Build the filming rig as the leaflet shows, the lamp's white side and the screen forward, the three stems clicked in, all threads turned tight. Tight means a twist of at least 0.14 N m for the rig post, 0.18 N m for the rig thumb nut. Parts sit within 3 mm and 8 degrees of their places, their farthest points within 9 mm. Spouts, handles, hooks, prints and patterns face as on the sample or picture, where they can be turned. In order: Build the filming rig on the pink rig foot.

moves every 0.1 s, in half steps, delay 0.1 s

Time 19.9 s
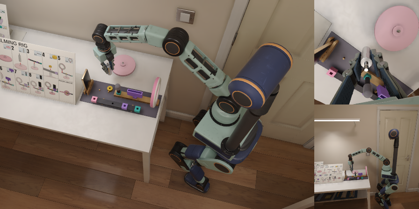C563 R448844487498600502573500568024e530754458

R556496578500484500500
R546510563502488499500
R528520541
R512526518
R503520503e493504498
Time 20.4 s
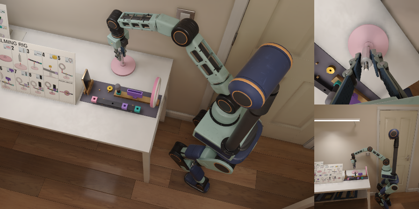C563 R461846504498600502564499576024e536753465

Re496500495
hold
hold
R501500502
R503502500498500501500
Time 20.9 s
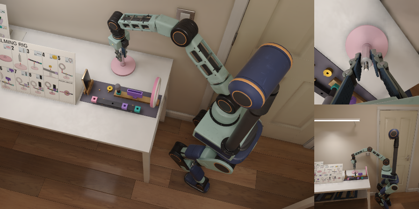C563 R461848504499600503565499576024e535753464

R506506501
R504508502498500501500
R500508500
R500506500
R500506500
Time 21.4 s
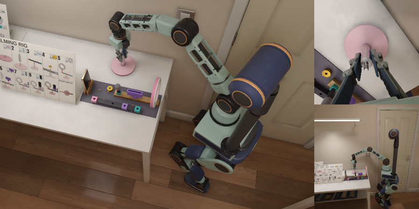C563 R461850505498600501565500576024e536754465

R500506500
R500508500
R500506500
R500504500
R500500500
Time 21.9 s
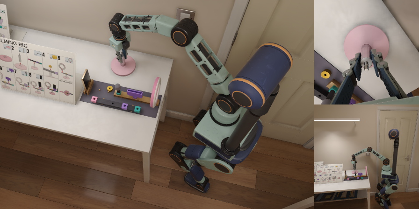C563 R461852504498600501565500576024e535754465

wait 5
R500500500500546500500
R500500500500592500500
R500500500500610500500
R500500500500612500500
R500500500502610499500
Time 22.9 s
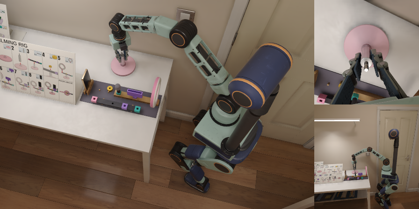C563 R461852504497600501598502522024e533753461

R500498500502612499500
R501498502499614498500
R501498502499612498500
R503498500500612497500
R503498500500612497500
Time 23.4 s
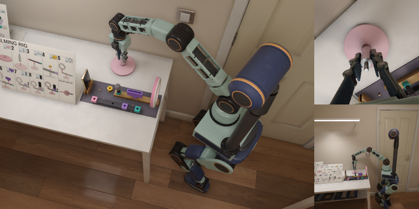C563 R461852504497600501568503426024e529753456

R503498500500612497500e479506474
R503498500500612497500
R504498499499612498500
R504498499499612498500
R504498499499612498500
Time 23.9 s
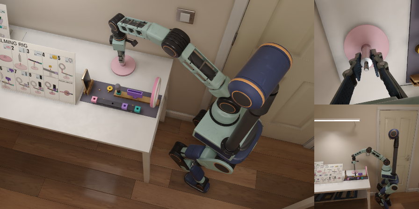C563 R461852505497600502480501402024e526754450

R503498497497612497500
R503498497497610497500
R503498497499612498500
R505498496500612500500e481510474
R503498495500612500500
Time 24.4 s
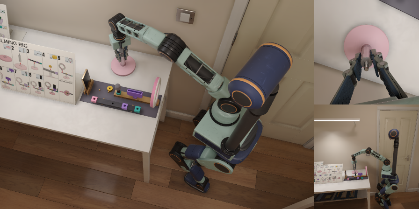C563 R461852505498600501402498479024e521757444

R503498495499610498500
R502498496499610498500
R502498496499610498500
R501498494499612498500
R501498494499614498500
